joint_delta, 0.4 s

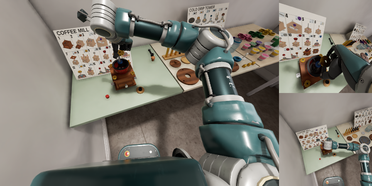R joints 96 15 -80 98 58 -103 106, 565 66 219, 8 14 -99, 89 -46 0, 24, tips 16 20 107, 17 73 108, 6 45 63, -10 43 56, -22 42 51. Torso joints 570. Base. Camera 124 -5 518, 54 -4 -84, -7 -100 0

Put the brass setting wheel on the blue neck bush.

R495482493484491508507485t501508498i501493498m500500500r500500500l500500500 B500500500
